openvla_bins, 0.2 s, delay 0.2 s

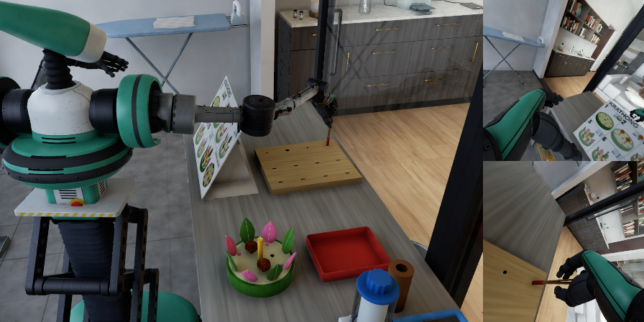R 327 -145 1587, 42 78 46, 7 -54 84, 16, tips 15 30 125, 24 60 126, 6 62 126, -10 41 66, -22 39 60. L -450 -337 1550, 86 50 13, -17 52 -84, 96, tips 15 12 123, 21 -106 124, 4 -106 125, -13 -107 122, -28 -104 102. Base. Camera 867, -3 -84 -54

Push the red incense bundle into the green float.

128 128 128 128 128 128 0 128 130 128 128 125 128 128 125 128 128 128 128 128 128 128 128 128 128 128 128 128 255 128 128 128 128 128 128 128 128 128 128 128 128 128 128 128 128 128 128
